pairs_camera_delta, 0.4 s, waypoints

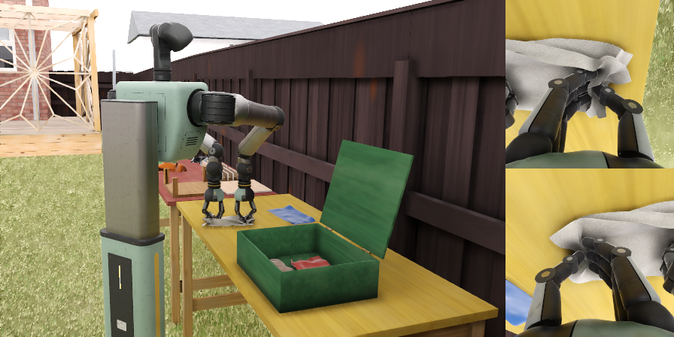R -40 229 2179, -1 98 19, -100 0 -6, 0, tips 0 -16 145, 23 -2 146, 0 2 147, -23 4 146. L -178 230 2169, -2 98 18, -100 -1 -7, 3, tips 0 13 144, 23 2 146, 0 -8 146, -23 -3 146. Base. Camera 634, 1 -98 -18

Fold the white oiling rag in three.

R: position x=+0 y=-1 z=-1 rotation rx=-0.2 ry=+0.1 rz=+0.2 grip=-1 thumb thumb_x=+0 thumb_y=+10 thumb_z=-4 index index_x=+0 index_y=-2 index_z=-1 middle middle_x=+0 middle_y=-6 middle_z=-3 ring ring_x=+0 ring_y=-3 ring_z=-2 | L: position x=-1 y=-1 z=-1 rotation rx=-0.2 ry=-0.1 rz=+0.1 grip=-3 thumb thumb_x=+0 thumb_y=-5 thumb_z=-2 index index_x=+0 index_y=+1 index_z=+0 middle middle_x=+0 middle_y=+2 middle_z=+0 ring ring_x=+0 ring_y=+4 ring_z=-1 | base forward=+0 left=+0 turn_left=+0.0
